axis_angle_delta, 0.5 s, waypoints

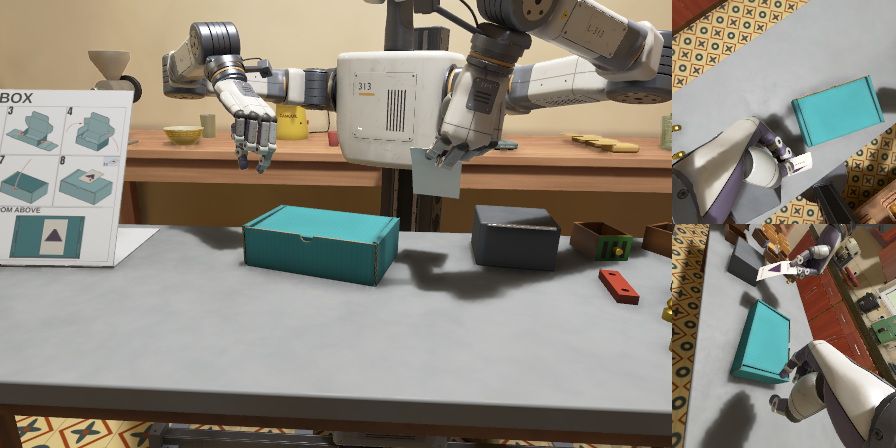R 552 -53 148, 13 -4 -99, 20 98 -1, 17, tips 16 23 124, 16 65 125, 6 44 74, -10 40 66, -21 39 59. L 499 250 184, -57 -49 -65, -68 -17 72, 0, tips 14 -37 124, 23 -48 125, 6 -49 124, -11 -43 56, -22 -42 51. Base. Camera 1151 444 287, -83 -46 -31, -49 87 1

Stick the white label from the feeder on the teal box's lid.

right position: -1.9 0.5 0.0; rotation: 0.48 0.69 0.54 0.1; gripper: 1.9; thumb: -0.1 0.0 0.1; index: -0.1 0.6 0.1; middle: 0.0 0.0 0.1; ring: 0.0 0.0 0.1; little: 0.1 0.0 0.0
left position: 4.1 -11.4 0.0; rotation: 0.14 -0.84 -0.52 7.6; gripper: 0.0; thumb: 0.1 -1.2 -0.4; index: 0.0 0.1 -0.1; middle: -0.1 0.5 -0.3; ring: 0.0 0.0 0.0; little: 0.1 0.1 0.1
base: 0.0 0.0 0.0
